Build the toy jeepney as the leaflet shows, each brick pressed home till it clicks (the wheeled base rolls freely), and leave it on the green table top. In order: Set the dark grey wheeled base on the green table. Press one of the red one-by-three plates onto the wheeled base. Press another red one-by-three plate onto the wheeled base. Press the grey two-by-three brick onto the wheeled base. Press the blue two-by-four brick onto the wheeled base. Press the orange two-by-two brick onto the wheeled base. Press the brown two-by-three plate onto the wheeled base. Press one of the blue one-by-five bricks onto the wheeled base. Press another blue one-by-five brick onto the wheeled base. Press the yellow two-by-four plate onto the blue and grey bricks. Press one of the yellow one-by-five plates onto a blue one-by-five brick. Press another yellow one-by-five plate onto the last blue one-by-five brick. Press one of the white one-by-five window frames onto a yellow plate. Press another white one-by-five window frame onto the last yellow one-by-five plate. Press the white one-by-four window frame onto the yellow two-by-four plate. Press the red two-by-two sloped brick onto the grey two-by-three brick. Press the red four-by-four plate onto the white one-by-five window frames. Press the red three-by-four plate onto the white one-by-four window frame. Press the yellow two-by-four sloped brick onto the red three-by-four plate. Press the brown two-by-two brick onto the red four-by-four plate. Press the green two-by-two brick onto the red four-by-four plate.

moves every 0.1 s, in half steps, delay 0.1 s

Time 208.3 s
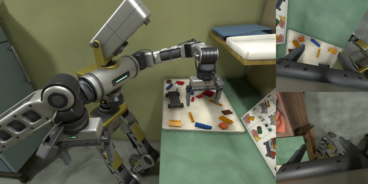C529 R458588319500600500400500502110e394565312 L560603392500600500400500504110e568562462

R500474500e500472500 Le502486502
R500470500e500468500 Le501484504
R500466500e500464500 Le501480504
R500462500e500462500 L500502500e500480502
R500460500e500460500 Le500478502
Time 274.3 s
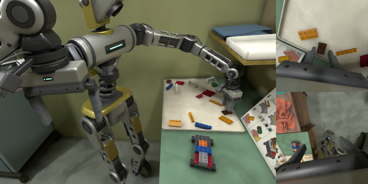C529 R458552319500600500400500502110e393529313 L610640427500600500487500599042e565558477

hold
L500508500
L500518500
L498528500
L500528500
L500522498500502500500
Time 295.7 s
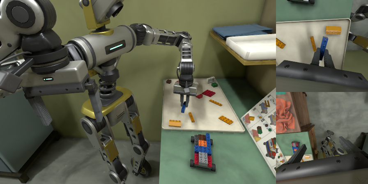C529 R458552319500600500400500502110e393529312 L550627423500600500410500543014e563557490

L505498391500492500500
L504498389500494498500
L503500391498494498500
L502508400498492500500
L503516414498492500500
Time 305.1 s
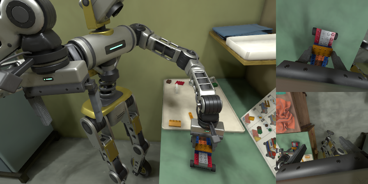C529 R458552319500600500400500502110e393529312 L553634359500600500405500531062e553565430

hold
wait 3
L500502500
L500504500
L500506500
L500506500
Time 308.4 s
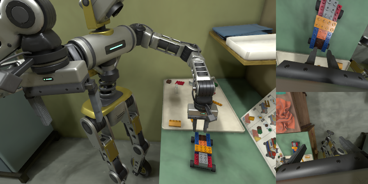C529 R458552319500600500400500502110e393529312 L556630379501600500403501523032e562564450

L513518604500490500500
L513522604502490500500
L512524602502490502500
L511524596500490502500
L511524587500490500500
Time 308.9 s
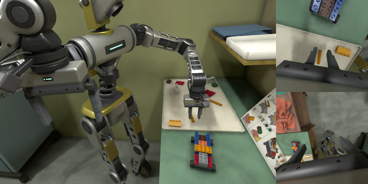C529 R458552319500600500400500502110e393529313 L559636410500600500401500513032e564563477

L508520572500490500500
L506516552500490500500
L504510532
hold
hold
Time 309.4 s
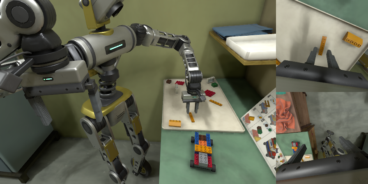C529 R458552319500600500400500502110e393529312 L561640424500600500400500505032e560561492

hold
L500510502
L501522504
L498532502
L500534500e502506489
L500526500e502506489
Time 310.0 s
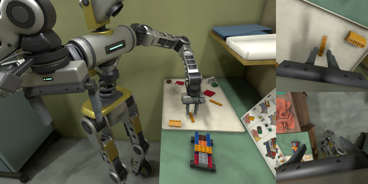C529 R458552319500600500400500502110e393529312 L561644425500600500400500505032e560562492

L502516500
L500508500
hold
hold
L500498500500500500468
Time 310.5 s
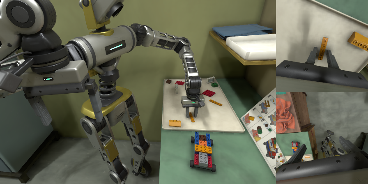C529 R458552319500600500400500502110e394529312 L561648425500600500400500505032e560563490

hold
hold
hold
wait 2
L500484500
L501468496
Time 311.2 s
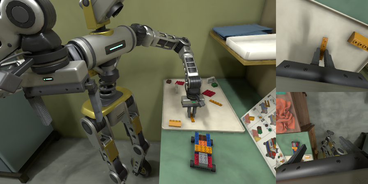C529 R458552319500600500400500502110e394529312 L561648425500600500400500505014e560563491

L501454473500504500500
L502448447500510500500
L504454420502512500500
L505466403502512500500
L504474395500512500500
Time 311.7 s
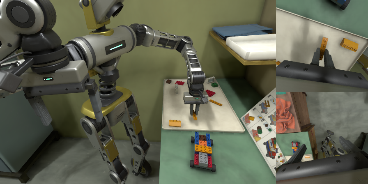C529 R458552319500600500400500502110e394529312 L562637414500600500401500511014e563561484

L503476393498512500500
L505476393500512500500
L506480395500512500500
L505488403500512498500
L504498416498512498500
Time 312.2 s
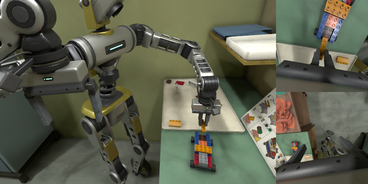C529 R458552319500600500400500502110e394529312 L563631389500600501402499521014e564563457

L502510440498512500500
L503520465498510500500
L502520487
L500514498
hold
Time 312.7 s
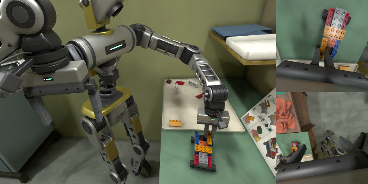C529 R458552319500600500400500502110e394529312 L563633372500600500405500531014e560564443

hold
hold
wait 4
L502502502
L502504502
L500506502
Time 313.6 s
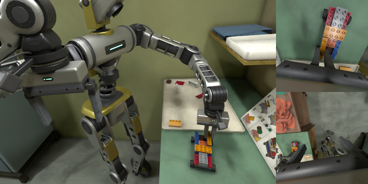C529 R458552319500600500400500502110e393529312 L563634372500600500405500531014e560564443

L500506500
L500504498
L497502496
L498502498
L500504500
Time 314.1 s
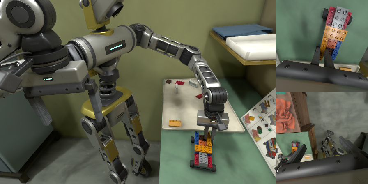C529 R458552319500600500400500502110e393529312 L563635372500600500405500531014e559565443

L502504500
L502504498
L500516500
L496530503
L497530505502500500500
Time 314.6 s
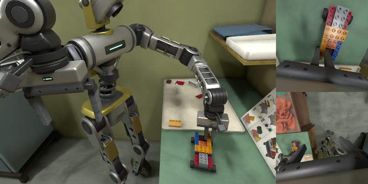C529 R458552319500600500400500502110e393529312 L563636372500600499405500531014e559565442

L497524505
L499514506
L501504506
L501502504
hold
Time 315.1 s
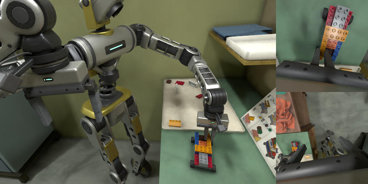C529 R458553319500600500400500502110e393529312 L563636372500600499405500531014e559565442

hold
hold
L500502502502500500510
L500502500502500500509
L500498500
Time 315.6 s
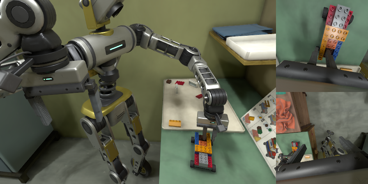C529 R458552319500600500400500502110e394529312 L563637372500600500405500531024e559565442

L500486500
L503474504
L516466527500490500500
L529468555500478500500
L542482579500472500500
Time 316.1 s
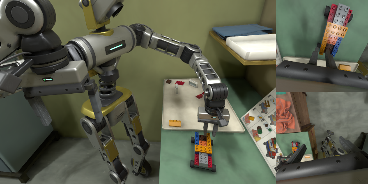C529 R458552319500600500400500502110e394529312 L565632374500600500404500528023e561563445

L549500590500472500509
L550512596500472500500
L550516596500472500500
L552516596500472500500
L552514596500472500500
